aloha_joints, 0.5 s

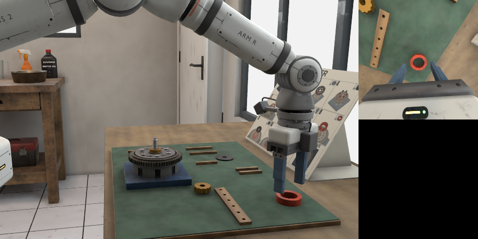R joints -9 64 56 0 60 -121, 765 109 875, 0 0 -100, 77 64 0, 65. Torso joints 539. Base. Camera 522 -593 1155, 2 98 -21, 100 -2 0
[-0.152, 1.114, 0.984, 0.004, 1.048, -2.119, 0.59, 0.539, 0.000, 0.000, 0.000]

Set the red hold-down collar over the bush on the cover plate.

[-0.152, 1.151, 0.975, 0.004, 1.019, -2.120, 0.59, 0.539, 0.000, 0.000, 0.000]
